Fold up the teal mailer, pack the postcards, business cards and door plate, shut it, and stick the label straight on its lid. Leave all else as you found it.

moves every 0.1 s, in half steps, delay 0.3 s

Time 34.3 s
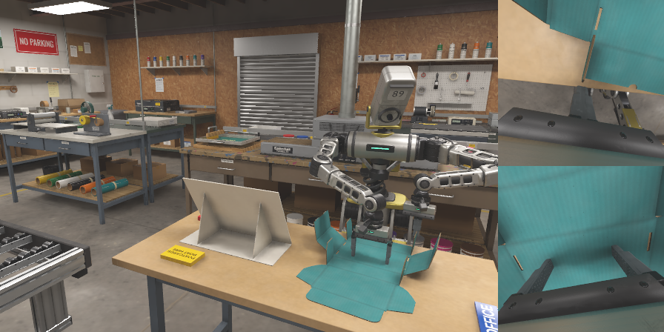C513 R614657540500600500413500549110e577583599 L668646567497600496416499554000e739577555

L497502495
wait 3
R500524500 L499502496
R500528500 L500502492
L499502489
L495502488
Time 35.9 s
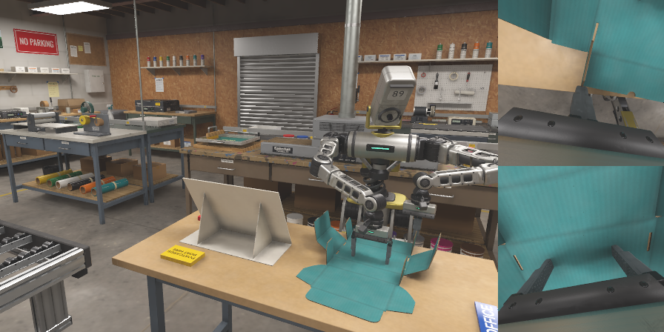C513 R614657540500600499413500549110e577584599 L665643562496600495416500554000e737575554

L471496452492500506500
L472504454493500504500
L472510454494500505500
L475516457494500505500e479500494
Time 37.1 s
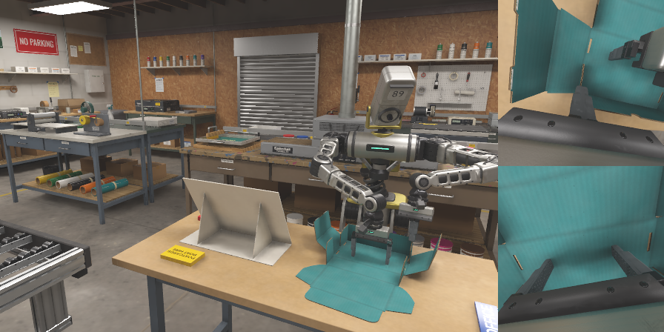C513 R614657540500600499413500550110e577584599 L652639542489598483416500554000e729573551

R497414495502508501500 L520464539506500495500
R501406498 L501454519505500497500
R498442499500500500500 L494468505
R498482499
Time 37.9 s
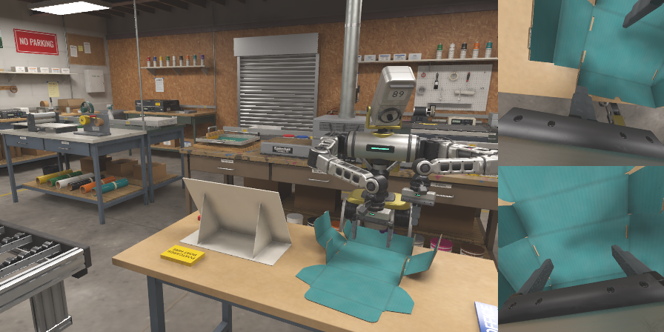C513 R613640540499600501415499553110e574574599 L658629554492599489416499554000e734569553

hold
hold
R500502500 L501502502
hold
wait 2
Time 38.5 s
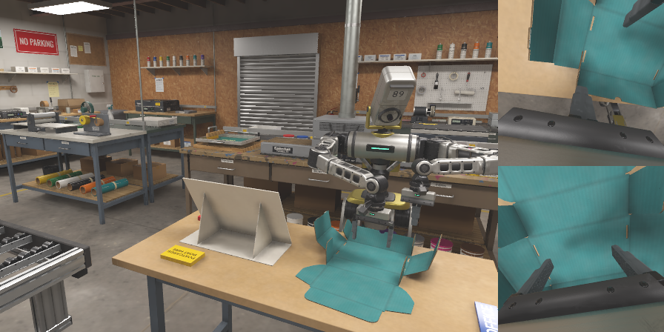C513 R614640540499600501415499553110e575574599 L658629554493599489416500554000e734569553

R466476500495502503460 L500500500500500500540
R432454498490502505460 L494500500500500500540
R416452494488502505460 L457498498500500500540
R416466489490502505460 L421500493500502500540
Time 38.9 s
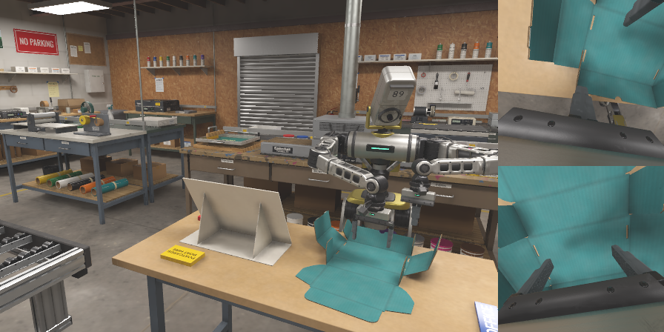C513 R613640540499600501415499553110e575574599 L658629554493599489416500554000e734569553

R411480482492500506460 L408506493500502500535
R409490477492500506465 L409512498e409502483
R412502474494500505500 L416524502e414504489
R416514473494500505500 L426540503498502499500
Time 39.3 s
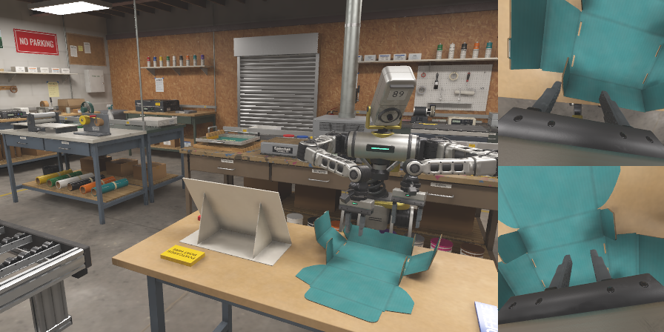C513 R594630538495600492416500555025e564569604 L647629553493599489416500554078e725569549

R432532478495500503500 L442560506
R447548482495500503500 L456574508
R466568488 L471584506
R481576492 L484586504
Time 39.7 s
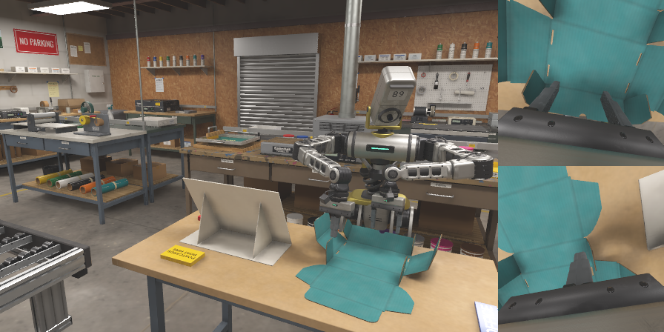C513 R576632532492599487416500555000e559569607 L629636554493599489416501555078e705571547

R493550496 L493564502
L500536500
R502500501 L502522501
L500518500
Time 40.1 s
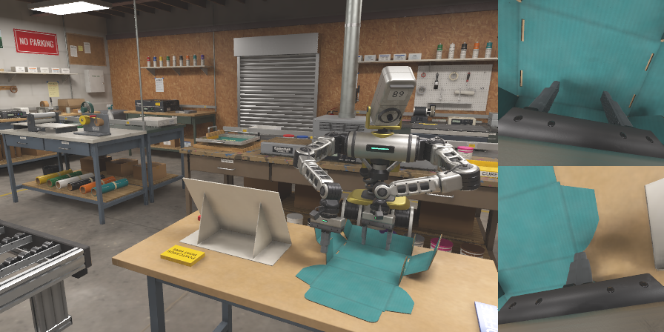C513 R569646530491599486416500555000e560577607 L624654555494599489417501555078e696581548

R504502507 L500520500
R509502513 L500524500
R508496515
R512492516
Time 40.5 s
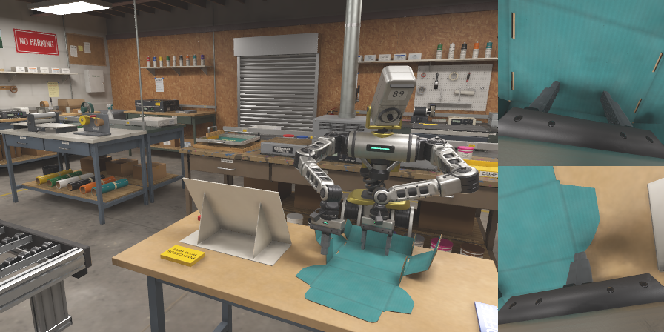C513 R569646530491599486416500554000e561578607 L624657555492599488417500555078e696583549

R515490521502500501500
R520488525
R524488532502500499500
R528488538
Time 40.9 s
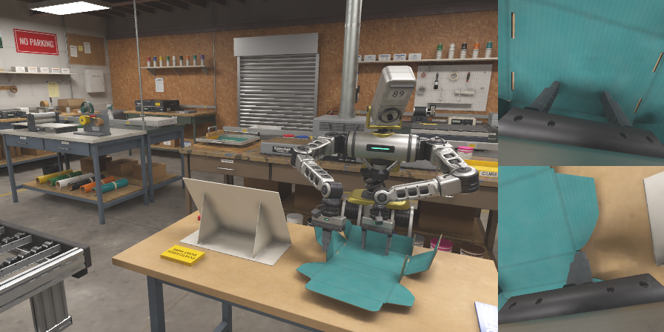C513 R571644533490598484416500555000e558576609 L624657555493599489417500555078e696583549

R530490540
R531496543
R531502545502500499500
R529508544
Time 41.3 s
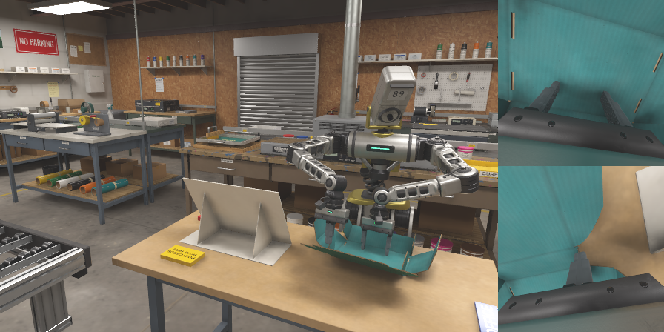C513 R575639539489598483417500555000e553573612 L624657555493599489417500555078e696583549

R527514542
R526520539
R523524534502498501500
R517524528
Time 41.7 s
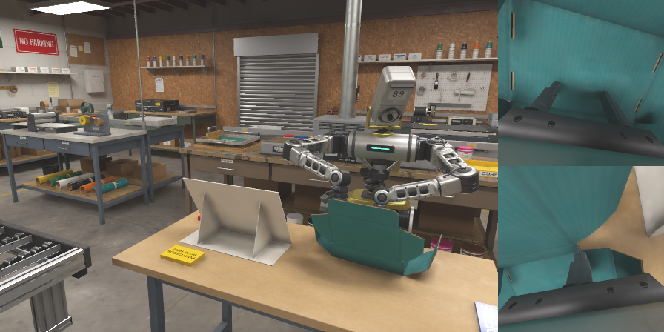C513 R581637547489598482417501555000e549570616 L624657555492599488417500555078e696584549

R511520518
R507518512
hold
hold
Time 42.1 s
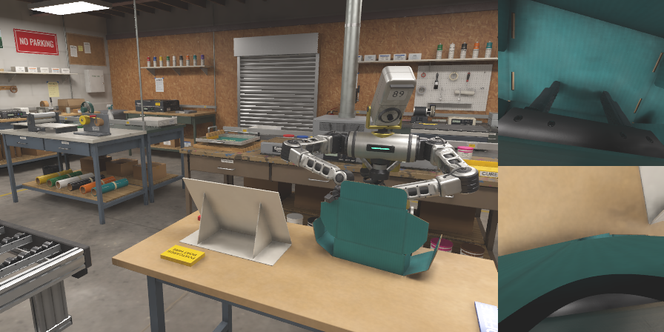C513 R585639554488598481416500555000e548571618 L624657555492599488417500555078e696584549

hold
L502482499501496498500
L507442498500490500500
L512418495501480502500
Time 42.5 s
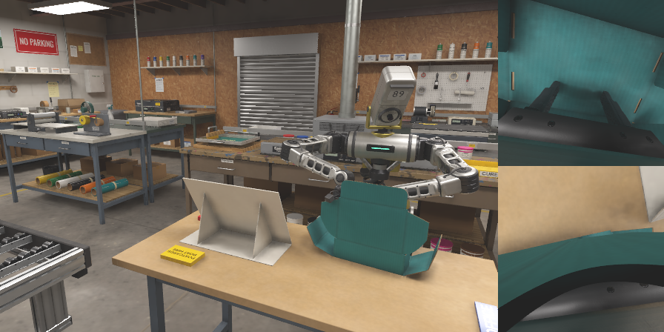C513 R586640554488597481416500555000e547571619 L624657555493599488417500555078e696584549

L525426495504468501500
L531442493506456502500
L538454492507446504500
L542460492507440504500
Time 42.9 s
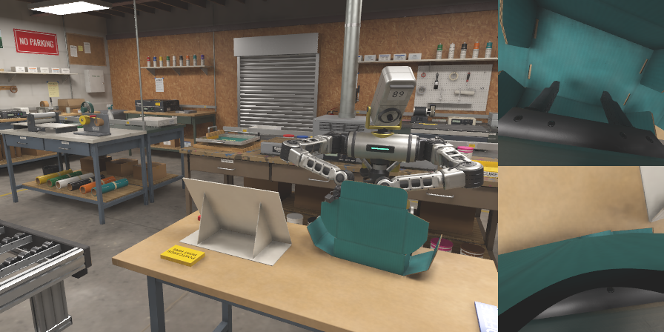C513 R586640554488598482416500555000e547571619 L626645555493599489411499545078e698578548

L543462490507440504500
L541468489508440502500
L541472487510440503500
L542478485509440505500
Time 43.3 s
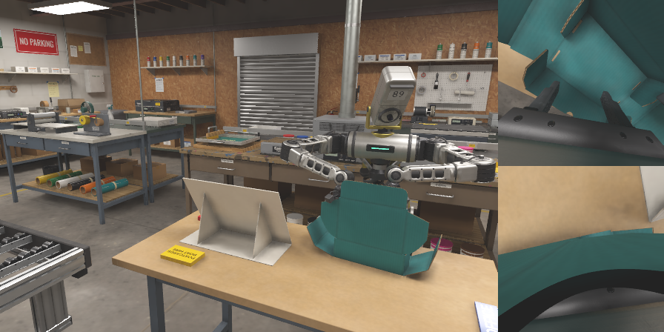C513 R586640554488598482416500555000e547571619 L635634553494599491400495505078e707574547

L542484485509442505500
L540490485510442503500
L541494483510442503500
L536502484510446503500
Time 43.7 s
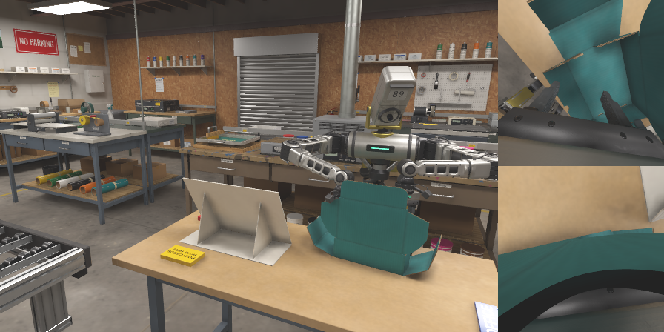C513 R586640554488598482416500555000e547571619 L644628550494600495409493459078e718572548

L531516486510454503500
L522542490506466502500e522514509
L513560491502478501500e511520505
L500546487502490501500e500512500
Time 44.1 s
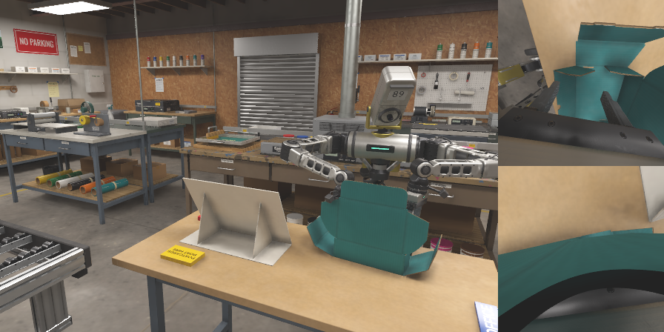C513 R586640554488598482416500555000e547571619 L652627547493600500434495425078e728572550

Re503502497 L488522478e487510496
L478504468e477504493
L475504463
L474510461
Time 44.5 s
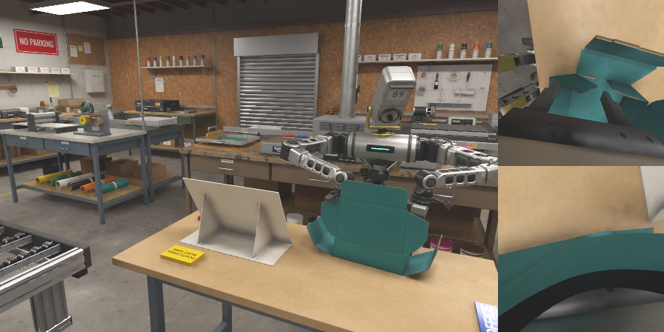C513 R586640554488598482416500555000e547571619 L654637544492600501446496416078e731576552

L476516462
L479522467
L481524473
L485526481
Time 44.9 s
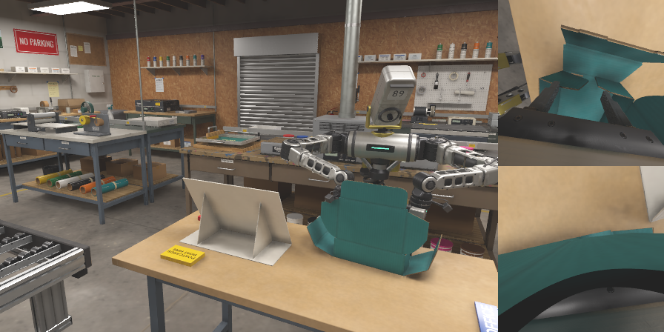C513 R586640554488598481416500555000e548570619 L649637537492600502446497416078e725576550

L486528490501500498500
L493526496503500497500
R500510506502500499500 L498524501503502497500
R497484518504500493500
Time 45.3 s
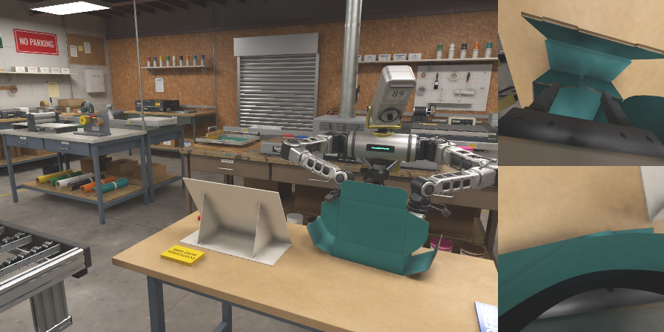C513 R586640554488598482416500555000e548570619 L645639531492600502446497416077e719577549

R491452531504500487500
R484434541502498480500 L503520505500500500500
R479442556504498474500
R470456566503498470500
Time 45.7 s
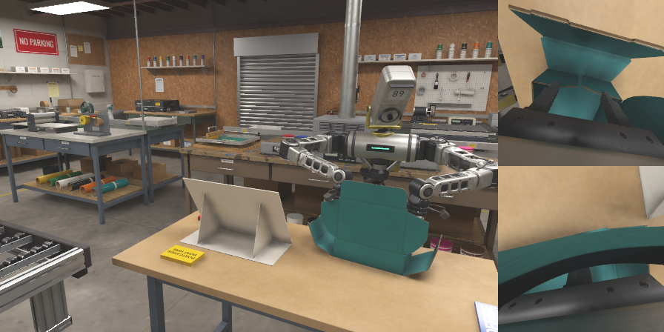C513 R585637557492598483416503555000e546570620 L644640530494600504445500416077e716578548

R463470568501496467500
R456488564497496468500
R447502557492498471500
R438516553488500471500
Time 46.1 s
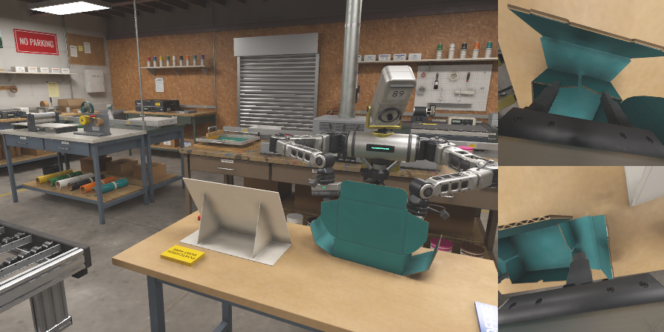C513 R580625570512598484418519553000e536567637 L644640530493600503445499416077e717578548

R437524544487500475500
R459518525492500485500
hold
R501502498
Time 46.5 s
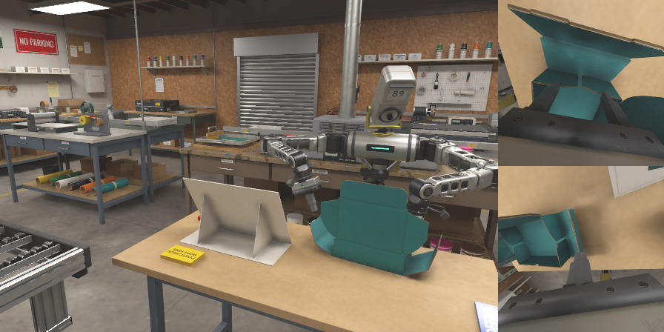C513 R567626583534591477424541550000e530571662 L644640530493600503445499416077e717578548

hold
R501512498499500498540
R503564497490500484540
R506610495483500474540
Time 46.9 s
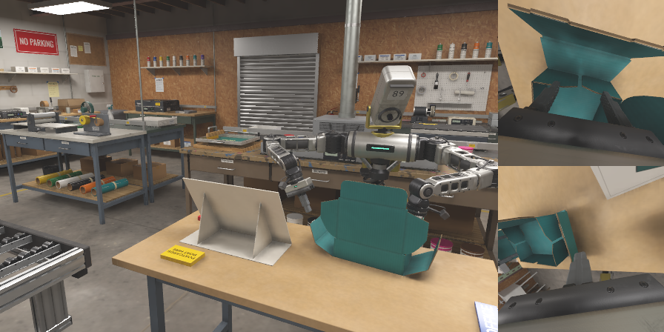C513 R564628585538589475425545549000e530572669 L644640530493600503445499416077e717578548

R517580486486500477521
R535522475490500484500
R550480467492500491500e499498475
R557464463495502494500
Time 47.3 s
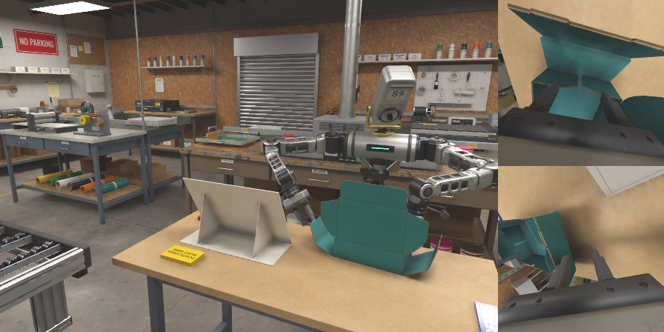C513 R565643584549581469432558545051e530577670 L644640530493600503445499416077e717578548

R564466454496504499500
R570478448496504505500
R568494447497506510500
R560508451496508513500
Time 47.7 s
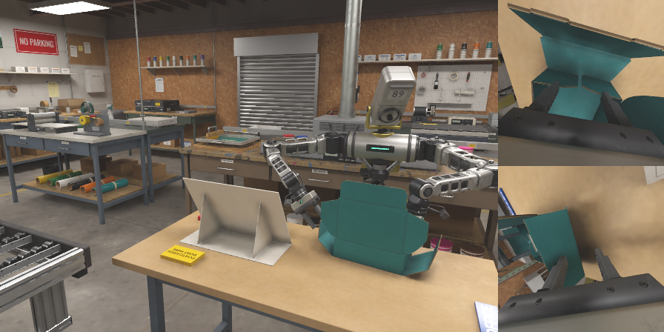C513 R577638577554576464437565542052e530578665 L644640530493600503445499416078e717578548

R553520455496510520500
R546528459498512529500
R529528467500514542500
R509524476502516557500e538482409
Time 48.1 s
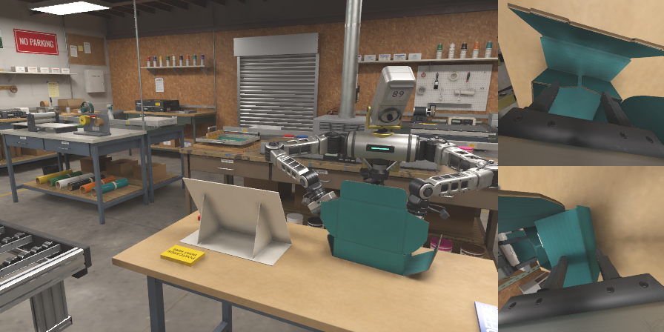C513 R591638566545579459433560543052e532578652 L644640530493600503445499416078e717578548

R496524480504514564500e550482402
R493522481506510564500e561486401
R492522485505506552500
R495518490504504537500
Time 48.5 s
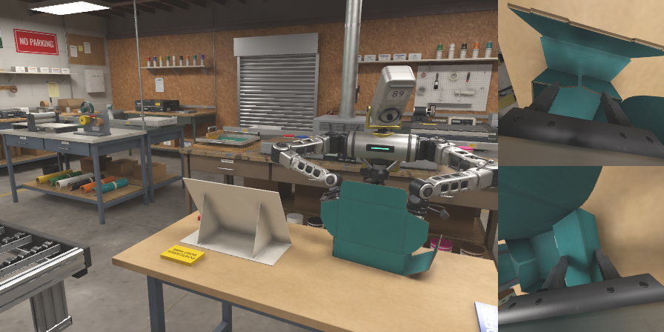C513 R596643560510589456421534551052e538576634 L644640530493600503445499416078e717578548

R495512494503502520500
hold
hold
hold
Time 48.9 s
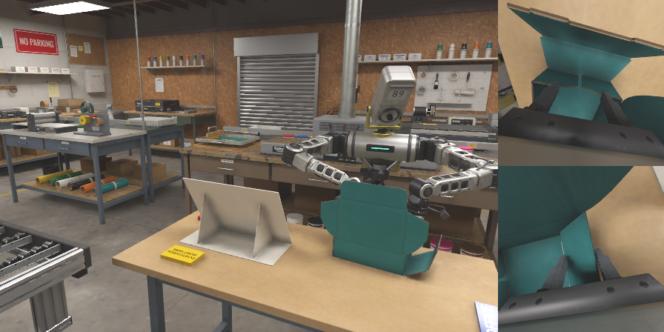C513 R595646557477588459416504555052e549574617 L644640530493600503446499416077e717578548

hold
R493506502502498501490
R486510504501498502490
R484514506501500502490
R483516507502500501460
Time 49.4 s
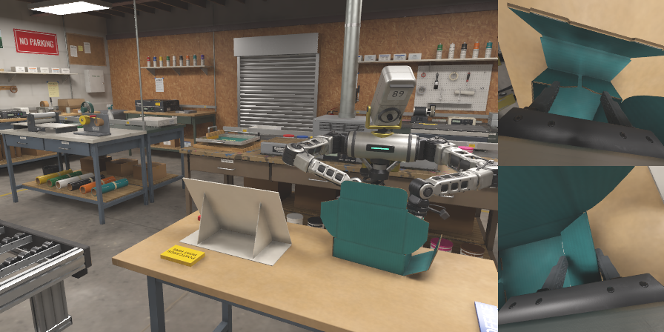C513 R595647557477588459417503555052e550574616 L644640530493600503446499416077e717578548

R486516506501500502465
R493518504501500502500
R496518501
R496520501
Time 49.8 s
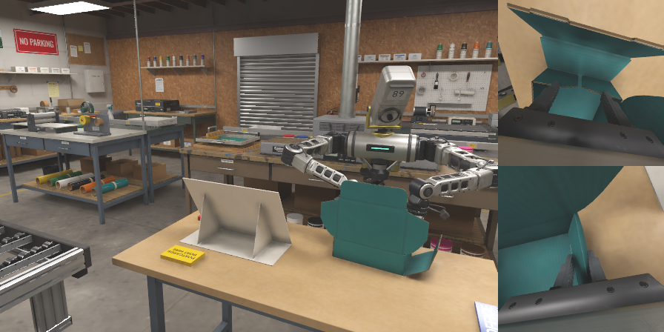C513 R591648559475588460416501555018e548574618 L644640530493600503446499416078e717578548

R495522503
hold
hold
hold
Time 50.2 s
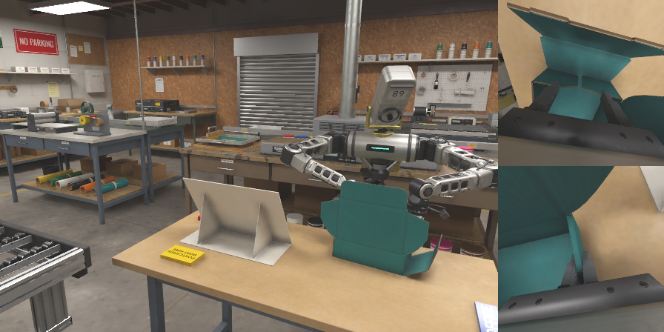C513 R591649560475588459416501554009e548575618 L644640530493600503446499416077e717578548

R493532502504500501506
R493542502506500502500
R493550502506500502506
R495544503
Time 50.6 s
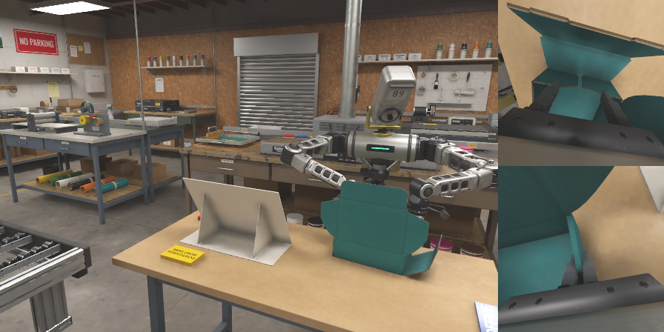C513 R591649560474588460416500555008e548575618 L644640530493600503446499416077e717578548

R497538503
R497540503
R497542503
R498546501501500502500
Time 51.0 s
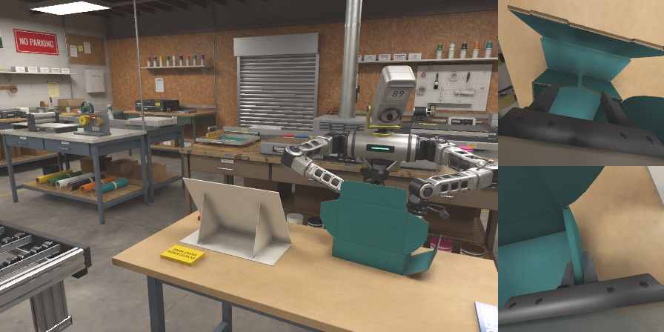C513 R590654560474588460416500554009e549577618 L644640531493600503445499416078e717578548

R496542501
R496540501499500504506
hold
hold
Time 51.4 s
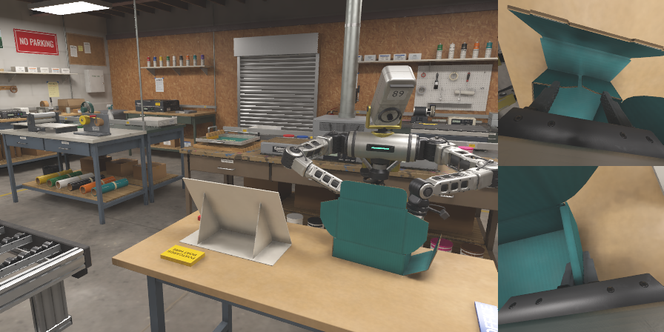C513 R590655560475589462416499554010e549578618 L644640531493600503446499416078e717578548

hold
hold
R496528499496500505490 L503486509500510500500
R499518498 L504454520498522501500
R499510498 L500434527493534504500
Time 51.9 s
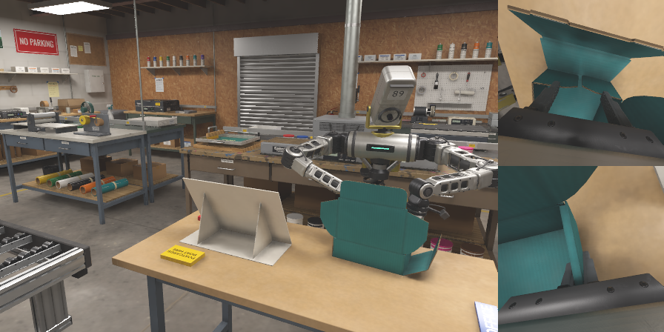C513 R590655560475589463416499554009e549578618 L644640531493600503446499416078e717578548

R497506497496498505500 L500438534490542505500
R484504497496492505500 L502450534490550505500
R470504497496482505500 L505460531492554506500
R461504499497478503500 L508472521493556508500
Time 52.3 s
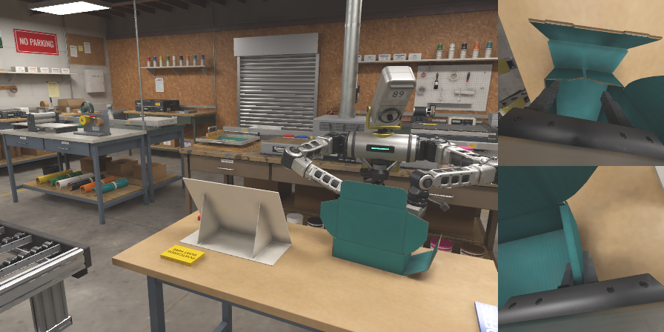C513 R590655560475590463416499554009e549578618 L645632535492600502433496425078e719575548

R463506499497480503500 L514480508493556508500
R477508499497486503500 L523490494496556507500e535492508
R490512499 L526498483498556508500
R494518498 L528500477498556508500
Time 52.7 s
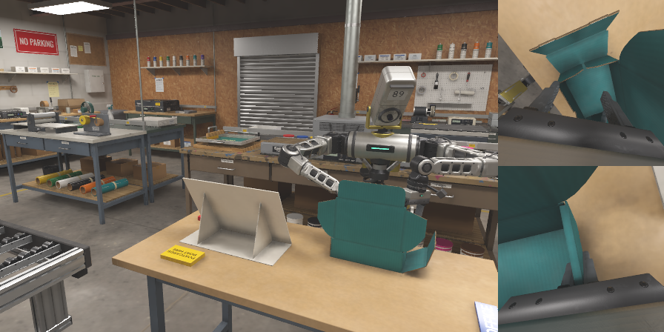C513 R586655560479589460411499545009e545576622 L646622541486599499410487458078e725571550

R494522498 L530500478498556508500
L532504476499552510500
L537508474500546513500
L547514470502534515500
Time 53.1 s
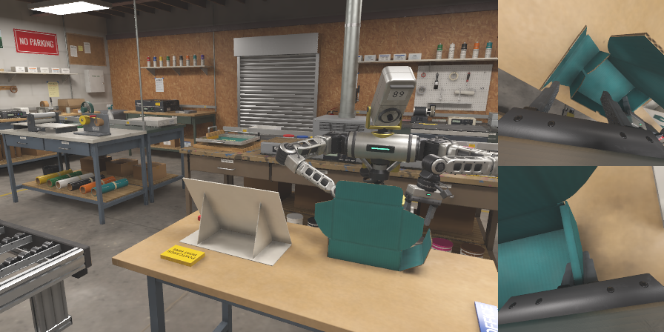C513 R583655560482590459408499540009e543575624 L651620538481598503402481500078e732571552

L557520469504524520500
L566528468509514526500
L569530466511506526500
L544520478506502516500
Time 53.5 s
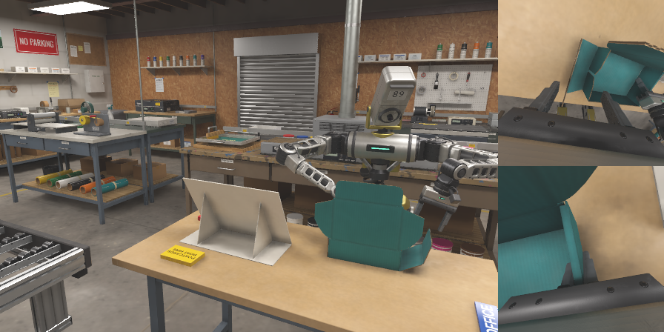C513 R583655560482590459408499540009e543575624 L660622533473596511410471532078e741573556

L513508491503500505500
hold
hold
hold
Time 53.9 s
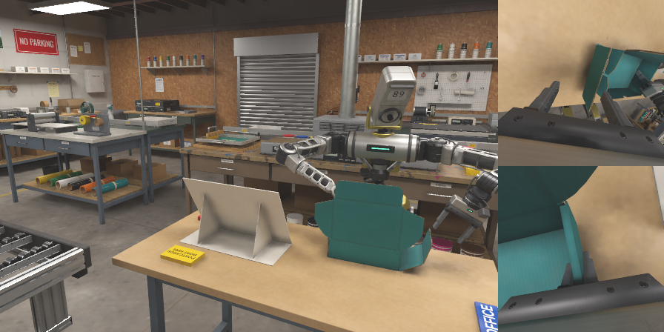C513 R583655560481590460408499540009e543575624 L674627527458589518419454536078e752577563

L498500499
L493530502504500507474
L484582504510500524500
L474588509512500529500
L462544514510500522500e490520497
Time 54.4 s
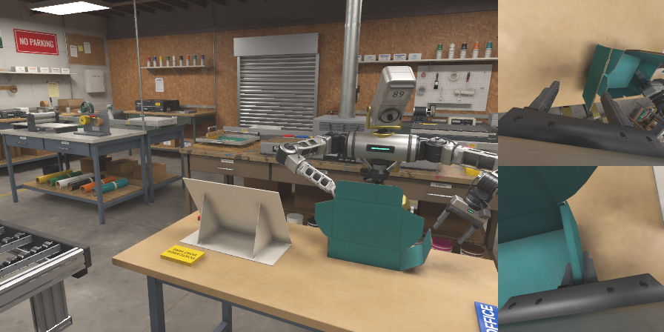C513 R583655560482590459408499540009e543575624 L674627527458589519419454536078e751577563

L451502519506500514500
L446480521503500509500
L440476526501498504500
L432482526496496501500
